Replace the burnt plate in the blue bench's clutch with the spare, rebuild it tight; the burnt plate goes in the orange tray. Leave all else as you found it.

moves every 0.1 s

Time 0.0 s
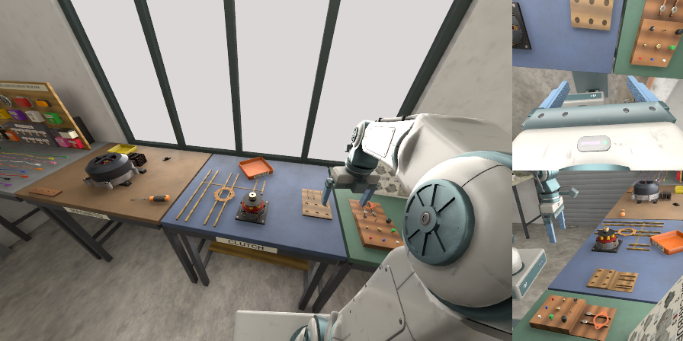C538 R570606343500600500600500497110e541526262

hold
B505500497
B518500489
B534499479
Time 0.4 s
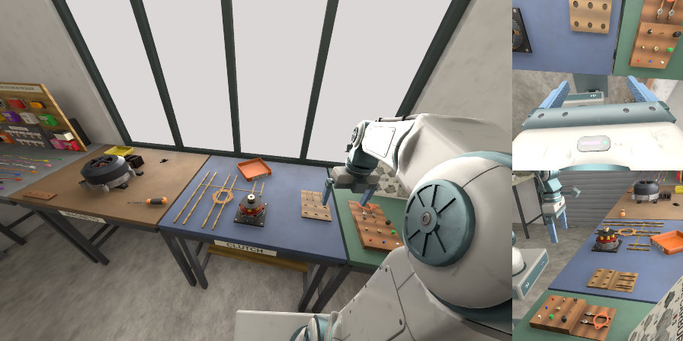C537 R570606343500600500600500497110e541526261

B543499472
R501501501 B541499474
B530499482
B513500492
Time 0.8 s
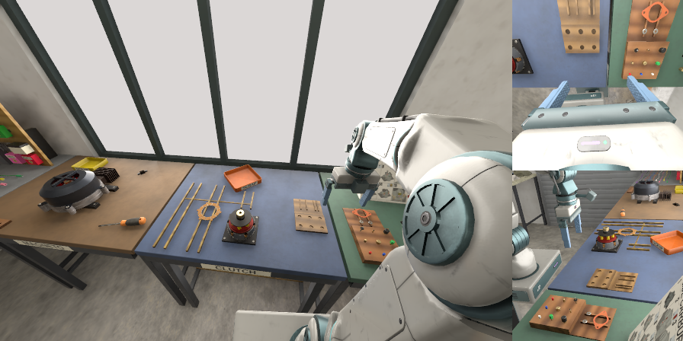C538 R570607343500600500600500497110e541526261

hold
R499498498
hold
hold
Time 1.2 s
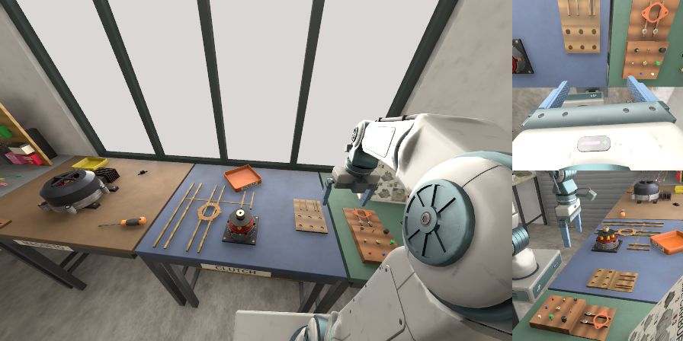C538 R570606343500600500600500497110e541526262

hold
R492501501500503500500
R482503502500507500500
R466504504500512500500
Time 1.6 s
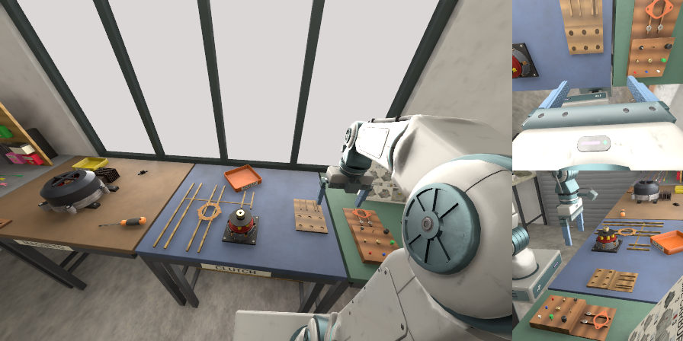C538 R565607344500600500599500489110e540526261

R451506506500517500500
R441508508500521500500
R437509508500523500500
R435509508500524500500
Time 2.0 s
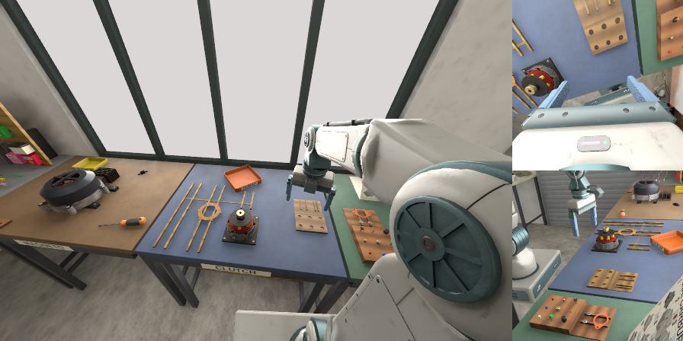C538 R542610347501600500593499463110e538526261

R435509508500524501500
R435508509500524501500
R436508509500523501500
R439508508501522500500
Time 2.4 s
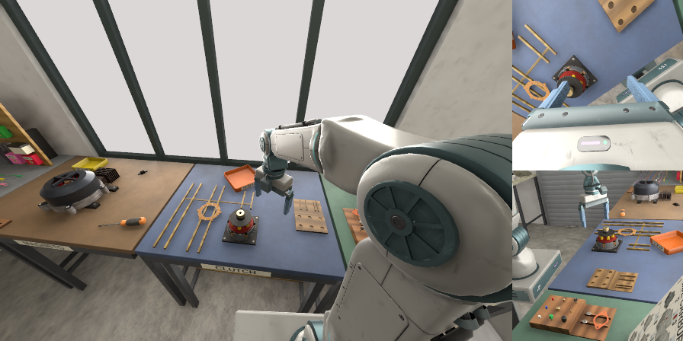C538 R514614350500600499574499433110e536527269

R446507507501520500500
R460505505500515501500
R476503504500509501500
R490501502
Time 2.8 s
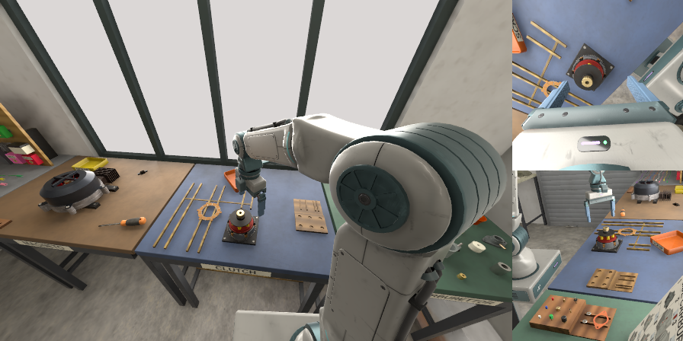C538 R496616352500600500557499418110e533528278

hold
R500500500
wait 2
R501500500500501500500
hold
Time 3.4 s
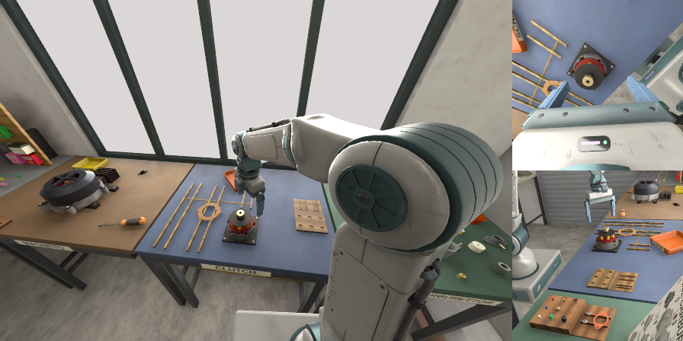C538 R495616353500600500556500417110e533529278

hold
hold
R497504501500512500500
R493509502500526500500
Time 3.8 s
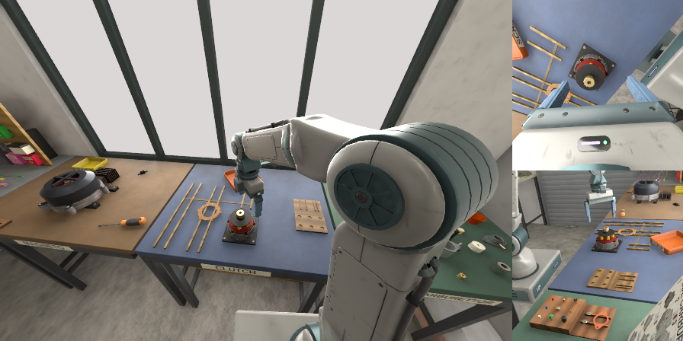C538 R494618353500600500545500411110e533529279

R490514503500540500500
R488518503501549500500
R486520503500554500500
R486519503500553500500
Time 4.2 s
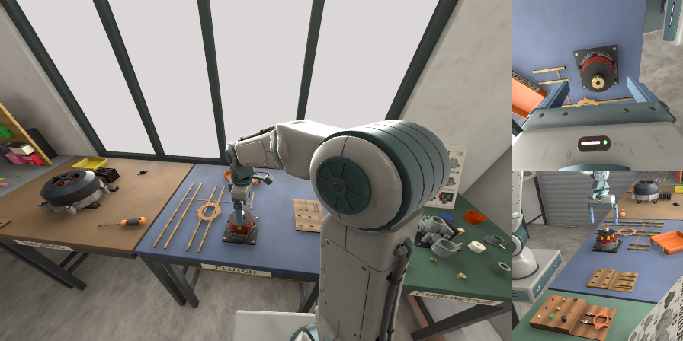C538 R488626354500600499473500404110e530530284

R489515503500544500500
R493511502501533500500
R496506501501518501500
R498502500500506501500
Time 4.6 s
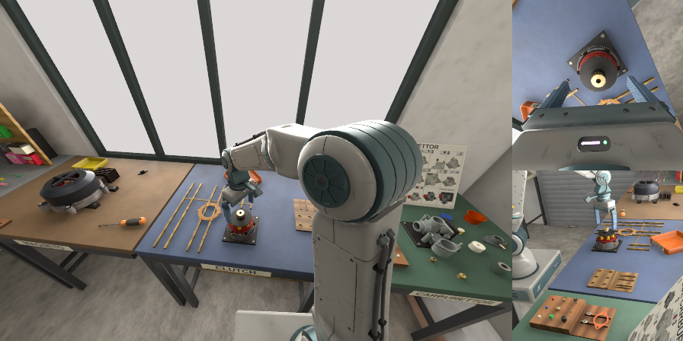C538 R485630355500600500437500422110e528531287

R500500500500501500500
hold
hold
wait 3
R500504499500500500460
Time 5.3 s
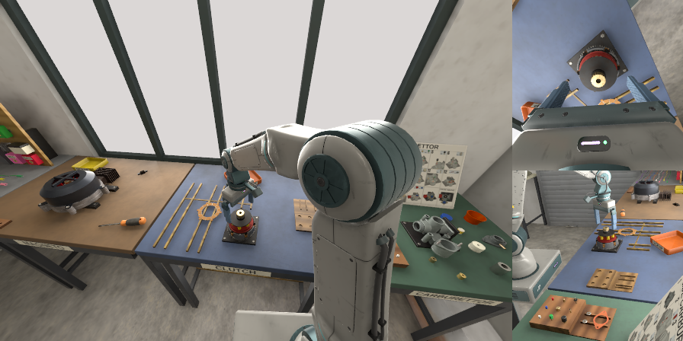C538 R485630355500600500437500422110e527531287

R500508499500500500460
R500510500500500500460
R500509500500500500469
R500505500
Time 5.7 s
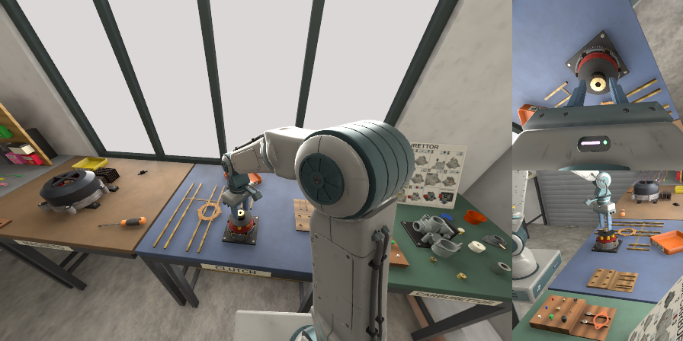C538 R485634355500600500437500422039e527532289

hold
R500500500
hold
R500500500500497500478
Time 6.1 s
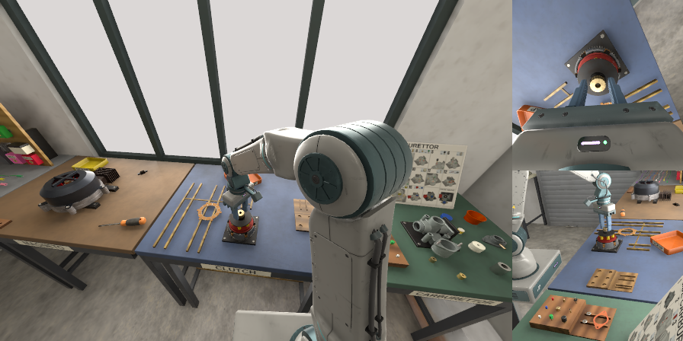C538 R485634355500600500437500422028e527532289

R500500500500484500500
R500500501500470500500
R500500501500457500500
R500500500500449500500
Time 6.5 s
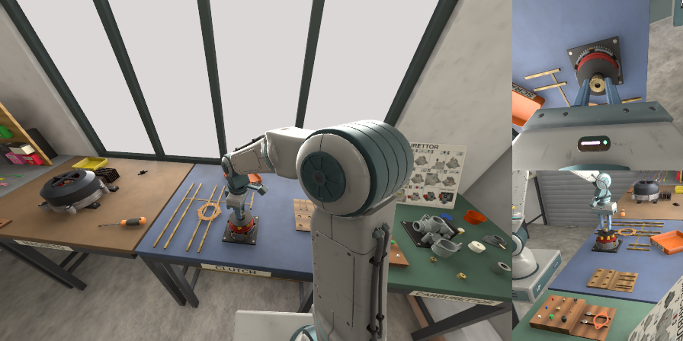C538 R485634355500600500483500401027e528532290

R500500500500446500500
R500500500500445500500
R500500500500445500500
R500500500500445500500
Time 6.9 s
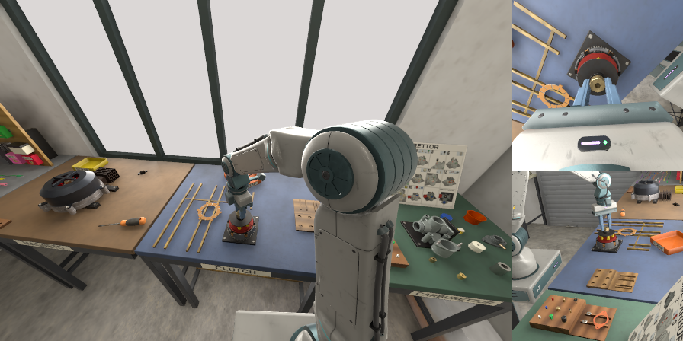C538 R485634355500600500561500421027e530532291

R500500500500445500500
R500500500500445500500e508501506
R501500500500445500500
R501500500500445500500
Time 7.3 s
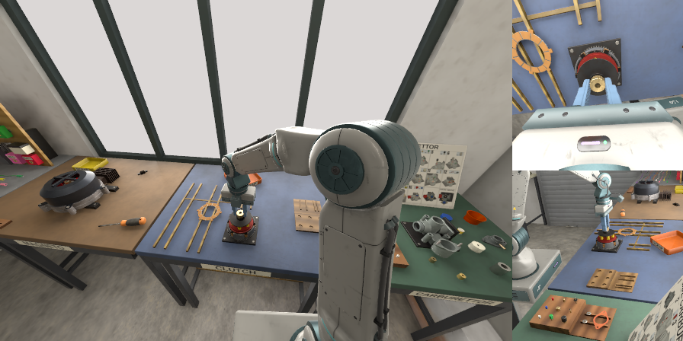C538 R485634355500600500598500481027e533533293

R501500500500445499500
R501500500500445499500
R501500500500445499500
R501500500500445499500e510503508
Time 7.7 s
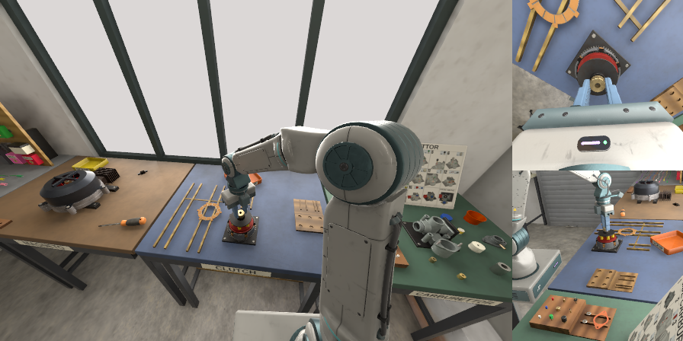C538 R485634355499600500580500560027e536533295

R501500500500445499500
R501500500500445499500
R501500500500445499500
R501500500500445499500
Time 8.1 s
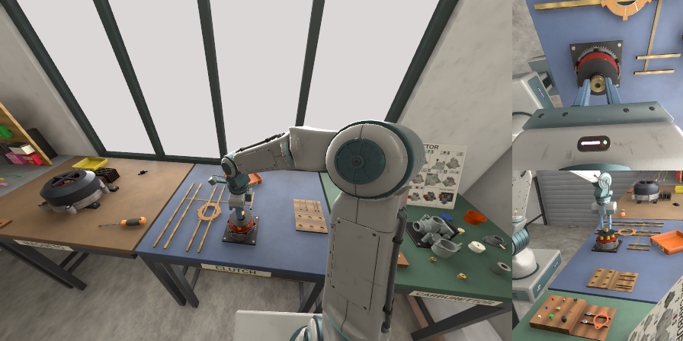C538 R485634355499600500500500600027e540535298

R501500500500445499500
R501500500500445500500e516507512
R501500500500445500500
R501500500500445500500
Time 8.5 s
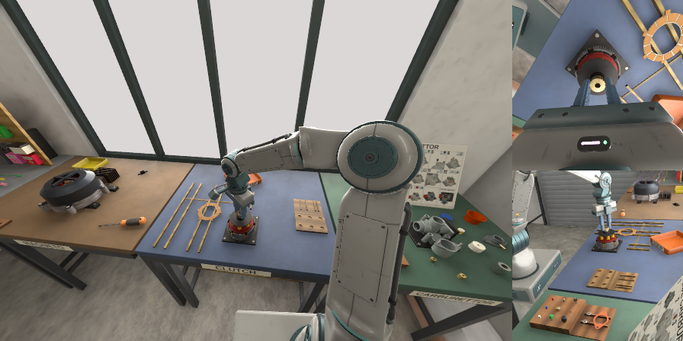C538 R485634355500600500433500574027e546537303

R501500501500445500500
R500500501500446500500
R500500501500453499500
R500500501500462499500
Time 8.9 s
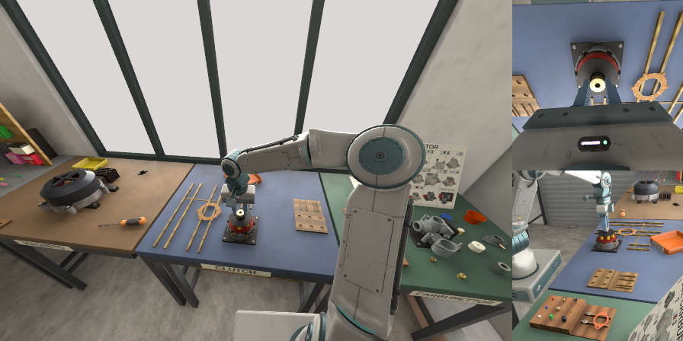C538 R485634355500600500400500506027e553542309

R500500501500478499500e509509510
hold
hold
hold
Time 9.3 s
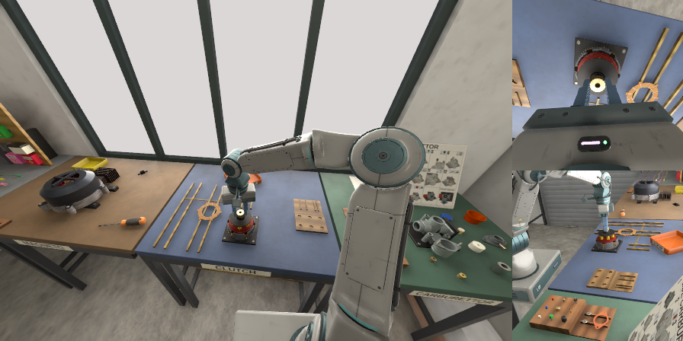C538 R485634355500600500401500486027e556544312

R500500501500516500510
R500500501500532500500
R500500500500545500500
R500500499500552500500
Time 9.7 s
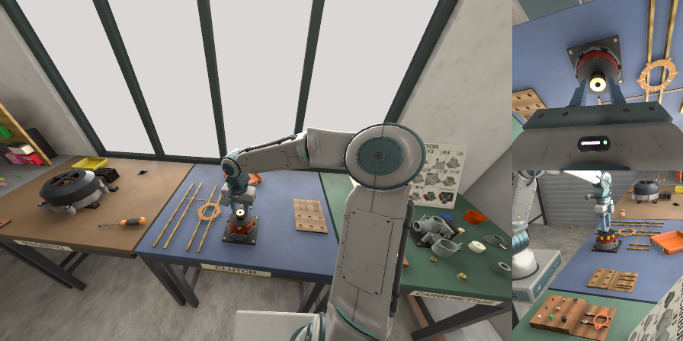C538 R485634355500600500404500527037e552541307

R500500499500554500500
R500500500500555500500
R500500500500555500500
R500500500500555500500
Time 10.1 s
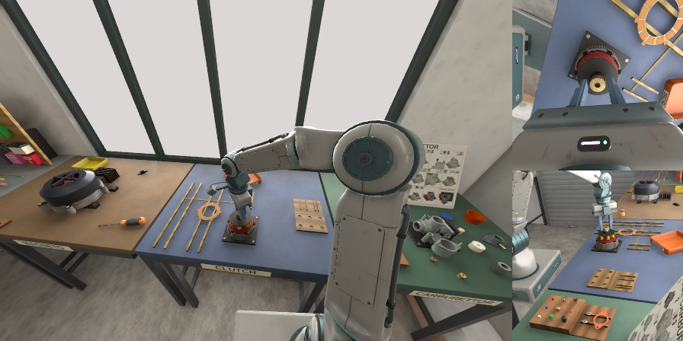C538 R485634355500600500464500593037e544536301

R500500500500555500500
R500499500500555500500
R500499500500555500500
R500500500501555500500
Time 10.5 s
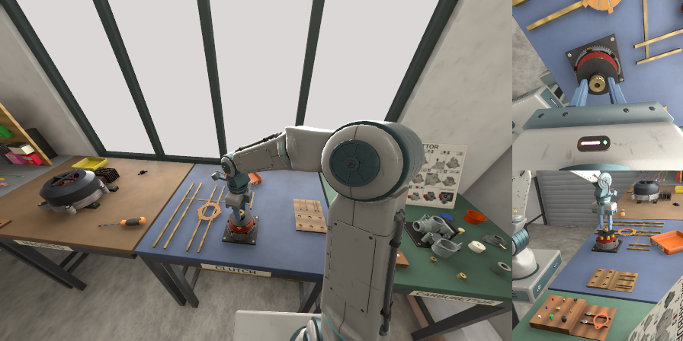C538 R485634355500600500545500590037e538534296

R500500500500555500500
R500500500500554500500
R500500500500554500500
R500500500500555500500
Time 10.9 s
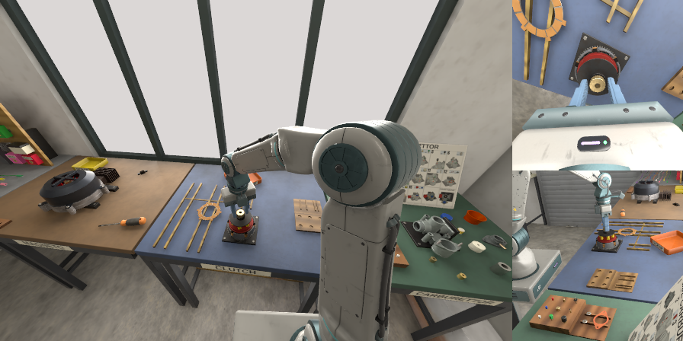C538 R485634355500600500593500538037e534533294

R501499500500555500500e496498497
R501499500500555500500
R500500500500555500500
R499500500501555500500
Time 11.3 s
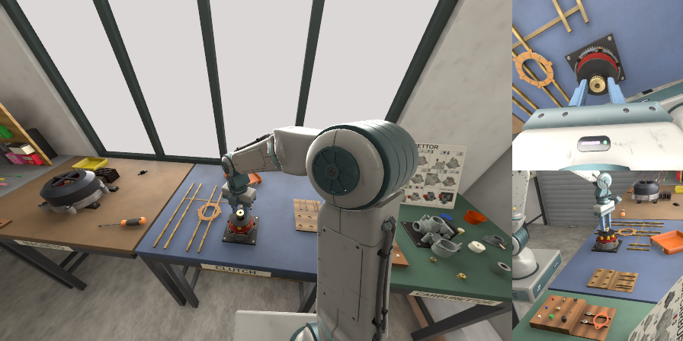C538 R485634355500600500585500448037e532533292

R500500500501555500500
R501500499500555500500
R500500500500555500500
R500500500500555500500
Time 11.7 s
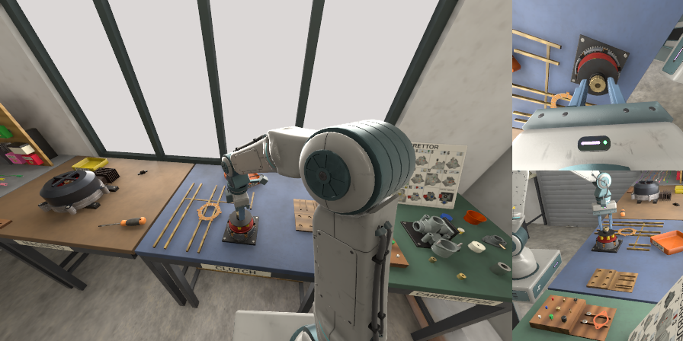C538 R485634355500600500519500402037e529532290

R500500500500555500500
R500500500500554500500
R500499500500547500500
R500499500500537500500
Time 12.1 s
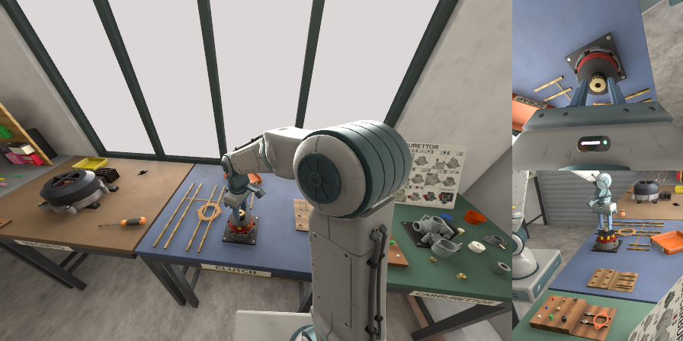C538 R485634355500600500448500415037e527532289

R500500500500522500500
hold
hold
hold
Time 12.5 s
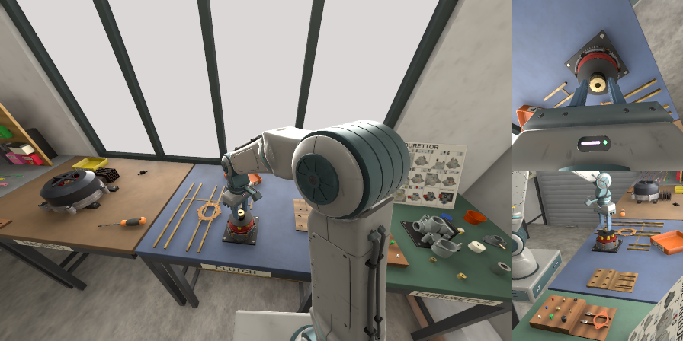C538 R485634355500600500437500422037e526532289

R501500500501485500479
R500500500501468500500
R500499500500456500500
R500499501500449500500
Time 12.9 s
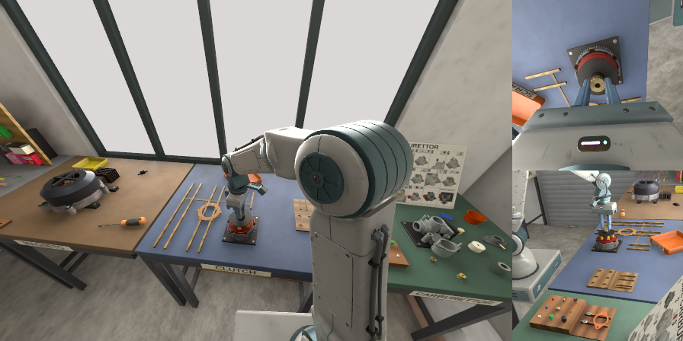C538 R485634355500600500483500401026e527532289

R500499500500445500500e508501505
R500499500500445500500
R500500500500445500500
R500500500500445500500
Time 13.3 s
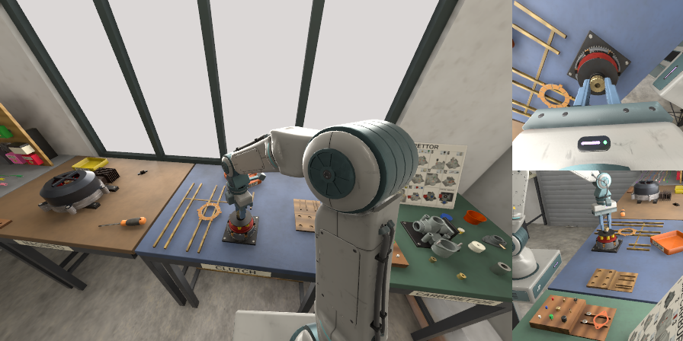C538 R485634355500600500561500421026e530532291

R500500500500445500500
R500500500500445499500
R501500500500445499500
R501500500500445500500
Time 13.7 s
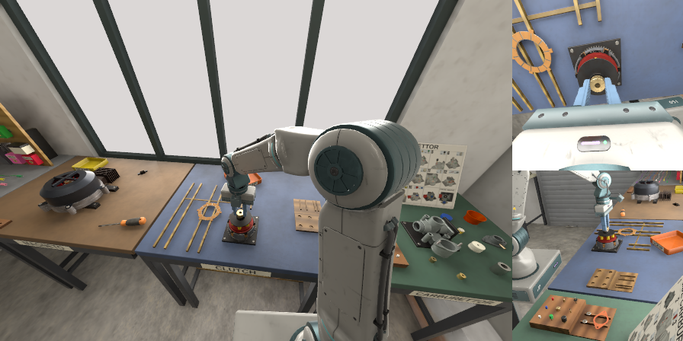C538 R485634355500600500600500492026e532533292

R501500500500445499500
R501500500500445499500e509503507
R501500500500445499500
R501500500500445499500
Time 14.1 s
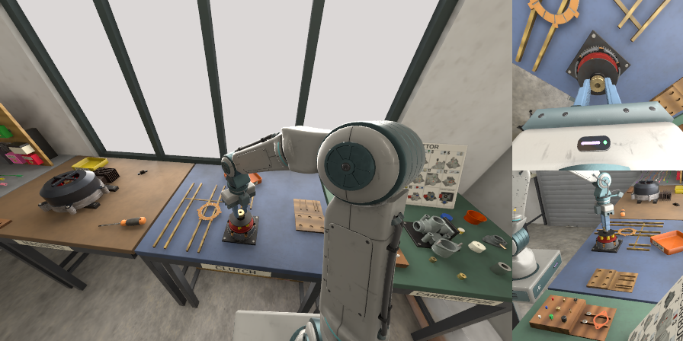C538 R485633355499600500580500560026e536533294

R501500500500445499500
R501500500500445499500
R501500500500445499500
R501500500500445499500e512505511
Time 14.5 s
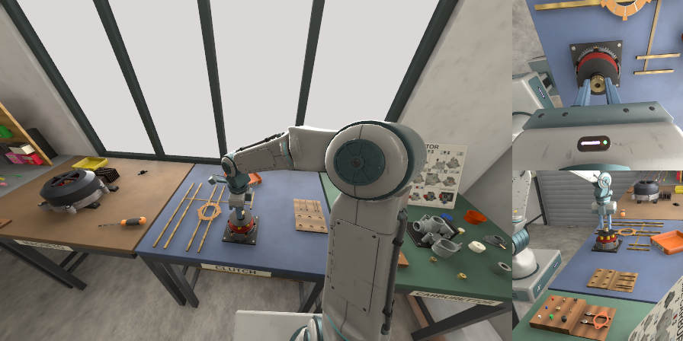C538 R485633355499600500499500600026e540534297

R501500500500445499500
R501500500500445499500
R501500500500445499500
R501500501500445499500
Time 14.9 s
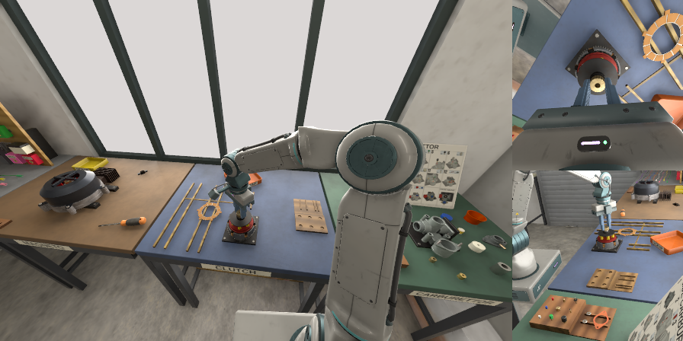C538 R485633355500600500433500574026e546537302

R501500501500445499500e518510516
R501500501500446499500
R501500501500452500500
R501500501500462500500
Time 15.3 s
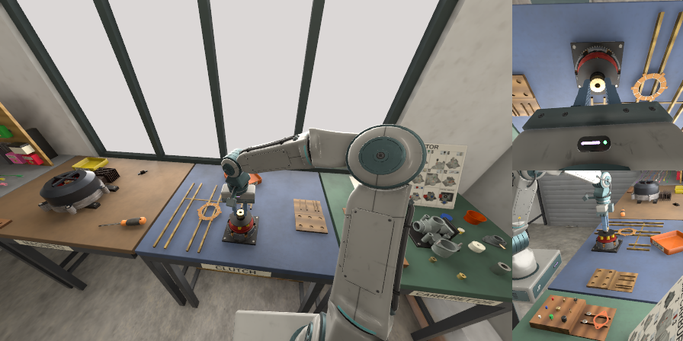C538 R485633355499600500400499498026e553542309

R500500501500479499500
R500500501500493499500
hold
hold
R500500500500500500500
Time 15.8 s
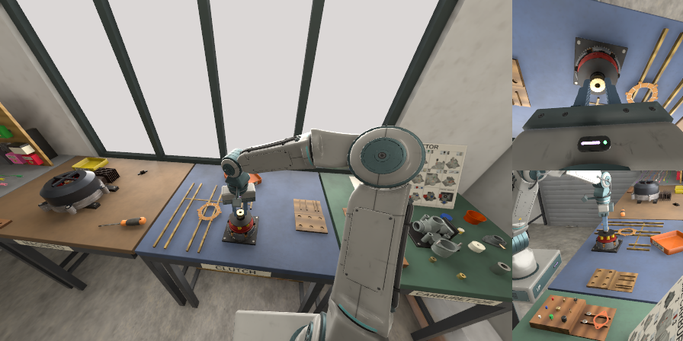C538 R485633355500600500401500485026e555543311

hold
hold
hold
R500500501500516500511
R501500501500533500500
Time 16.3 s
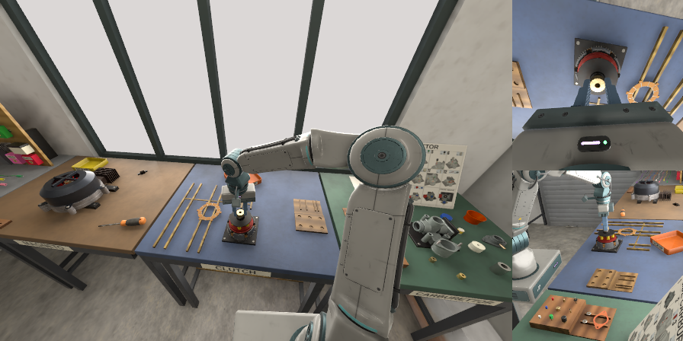C538 R485633355499600500400499494028e554543310

R501500500500545500500
R500500499500552500500
R499500500501554500500
R500500500500555500500
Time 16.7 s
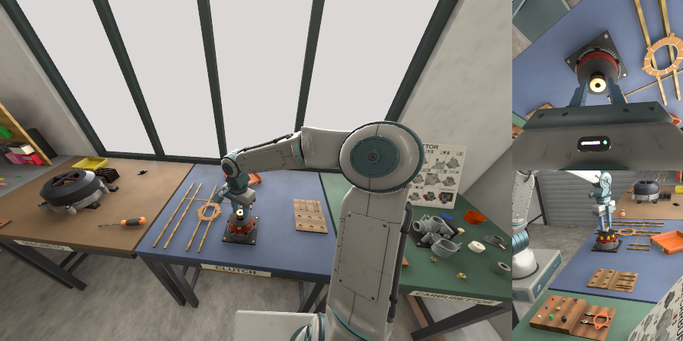C538 R485634355500600500422500563037e547537303

R501499500500555500500
R500499500500555500500
R500500500500555500500
R500500500500555500500
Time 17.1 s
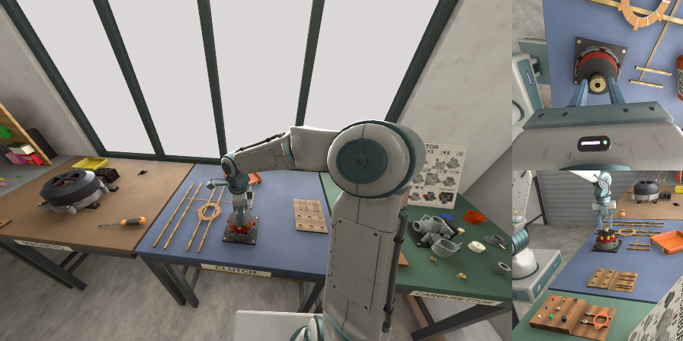C538 R485633355500600500484500599037e540535298

R500500500500554500500
R500500500501554500500
R500500500501555500500
R500499500500555500500
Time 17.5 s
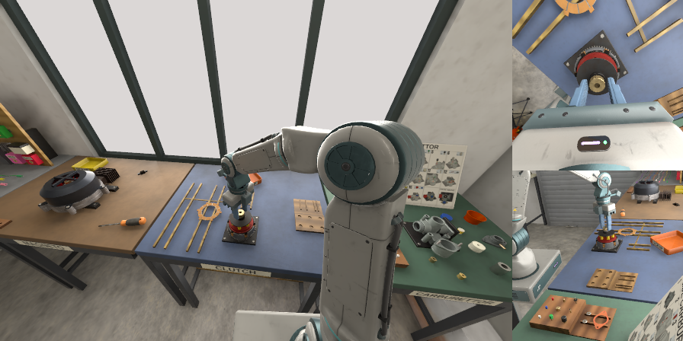C538 R485634355500600501570500572037e535533294

R500500500500555500500
R500500500500555500500
R501500500500555500500
R500499500500555500500e497499497
